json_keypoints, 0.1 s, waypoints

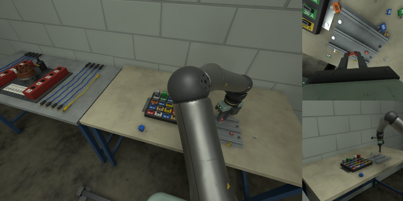R 534 -59 112, -2 -2 -100, 56 -83 0, 28. Base. Camera 10 173 689, 67 20 -71, 28 -96 0
{"arm": {"points": [536.5, -56.2, 231.5, 520.5, -38.9, 111.5, 547.4, -78.4, 111.7]}, "base": [0.0, 0.0, 0.000]}

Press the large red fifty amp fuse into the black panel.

{"arm": {"points": [536.5, -8.2, 229.6, 551.3, 10.0, 111.4, 560.1, -8.7, 111.5]}, "base": [-0.1, -0.5, 0.000]}
